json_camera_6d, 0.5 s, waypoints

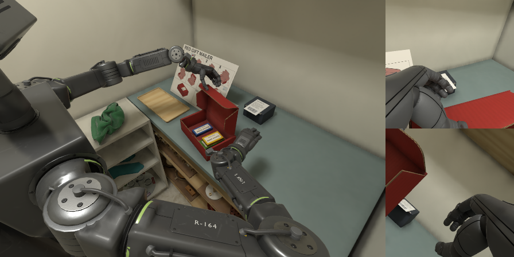R 204 42 710, 48 14 87, 43 -90 -9, 26, tips 13 20 104, 18 59 105, 3 59 105, -11 60 102, -23 61 92. L 87 -185 832, 39 92 4, -87 38 -32, 48, tips 12 -9 104, 17 -70 105, 3 -70 106, -11 -70 102, -23 -72 91. Base. Camera 1488, -6 -71 -70
{"right": {"position": [0.204, 0.042, 0.710], "rotation": [-0.767, -0.417, 0.487, 0.431, -0.898, -0.091], "gripper": 0.026, "thumb": [0.013, 0.020, 0.104], "index": [0.018, 0.059, 0.105], "middle": [0.003, 0.059, 0.105], "ring": [-0.011, 0.060, 0.102], "little": [-0.023, 0.061, 0.092]}, "left": {"position": [0.087, -0.185, 0.832], "rotation": [0.312, -0.093, -0.945, -0.868, 0.377, -0.324], "gripper": 0.048, "thumb": [0.012, -0.009, 0.104], "index": [0.017, -0.070, 0.105], "middle": [0.003, -0.070, 0.106], "ring": [-0.011, -0.070, 0.102], "little": [-0.023, -0.072, 0.091]}, "base": [0.000, 0.000, 0.000]}

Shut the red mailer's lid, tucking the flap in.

{"right": {"position": [0.204, 0.042, 0.710], "rotation": [-0.767, -0.417, 0.487, 0.430, -0.898, -0.091], "gripper": 0.027, "thumb": [0.012, 0.019, 0.104], "index": [0.018, 0.060, 0.105], "middle": [0.003, 0.059, 0.105], "ring": [-0.011, 0.060, 0.103], "little": [-0.023, 0.061, 0.092]}, "left": {"position": [0.077, -0.150, 0.856], "rotation": [0.312, -0.092, -0.946, -0.859, 0.398, -0.322], "gripper": 0.049, "thumb": [0.012, -0.009, 0.104], "index": [0.017, -0.069, 0.105], "middle": [0.003, -0.070, 0.105], "ring": [-0.011, -0.070, 0.102], "little": [-0.023, -0.072, 0.091]}, "base": [0.000, 0.000, 0.000]}
